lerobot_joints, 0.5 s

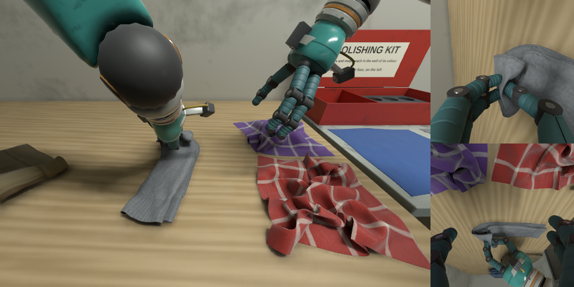R joints 61 49 -39 96 90 -82 -130, 483 -100 945, 0 50 -86, -100 -1 0, 125, tips 0 -72 145, 12 70 147, -12 70 146. L joints 115 29 -129 110 -139 63 -38, 529 99 874, 72 13 -68, -67 -12 -73, 0, tips 0 10 146, 12 -7 148, -12 -7 148. Torso joints 480. Base. Head 0 33. Camera 197 0 1055, 84 0 -54, 0 -100 0
{"right_j1.pos": 61.4, "right_j2.pos": 48.6, "right_j3.pos": -39.4, "right_j4.pos": 96.0, "right_j5.pos": 90.0, "right_j6.pos": -82.2, "right_j7.pos": -129.7, "right_grip.pos": 99, "right_thumb_x.pos": 0.0, "right_thumb_y.pos": -71.9, "right_thumb_z.pos": 145.2, "right_index_x.pos": 11.5, "right_index_y.pos": 70.4, "right_index_z.pos": 146.6, "right_middle_x.pos": -11.5, "right_middle_y.pos": 70.4, "right_middle_z.pos": 146.3, "left_j1.pos": 114.8, "left_j2.pos": 28.7, "left_j3.pos": -129.2, "left_j4.pos": 109.8, "left_j5.pos": -139.3, "left_j6.pos": 63.0, "left_j7.pos": -38.2, "left_grip.pos": 0, "left_thumb_x.pos": 0.0, "left_thumb_y.pos": 10.4, "left_thumb_z.pos": 146.1, "left_index_x.pos": 11.5, "left_index_y.pos": -7.5, "left_index_z.pos": 147.7, "left_middle_x.pos": -11.5, "left_middle_y.pos": -6.8, "left_middle_z.pos": 147.6, "t1.pos": 480.4, "forward.pos": 0.0, "left.pos": 0.0, "turn_left.pos": 0.0, "pan.pos": 0.0, "tilt.pos": 33.0}

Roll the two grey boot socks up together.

{"right_j1.pos": 61.5, "right_j2.pos": 48.6, "right_j3.pos": -39.4, "right_j4.pos": 96.1, "right_j5.pos": 90.0, "right_j6.pos": -82.3, "right_j7.pos": -129.6, "right_grip.pos": 100, "right_thumb_x.pos": 0.0, "right_thumb_y.pos": -72.3, "right_thumb_z.pos": 145.1, "right_index_x.pos": 11.5, "right_index_y.pos": 70.1, "right_index_z.pos": 146.7, "right_middle_x.pos": -11.5, "right_middle_y.pos": 70.7, "right_middle_z.pos": 146.2, "left_j1.pos": 114.8, "left_j2.pos": 32.7, "left_j3.pos": -126.6, "left_j4.pos": 105.0, "left_j5.pos": -127.2, "left_j6.pos": 52.4, "left_j7.pos": -52.2, "left_grip.pos": 0, "left_thumb_x.pos": 0.0, "left_thumb_y.pos": -13.8, "left_thumb_z.pos": 133.0, "left_index_x.pos": 11.5, "left_index_y.pos": 10.9, "left_index_z.pos": 138.6, "left_middle_x.pos": -11.5, "left_middle_y.pos": 11.1, "left_middle_z.pos": 138.7, "t1.pos": 480.0, "forward.pos": 0.0, "left.pos": 0.0, "turn_left.pos": 0.0, "pan.pos": 0.0, "tilt.pos": 33.0}
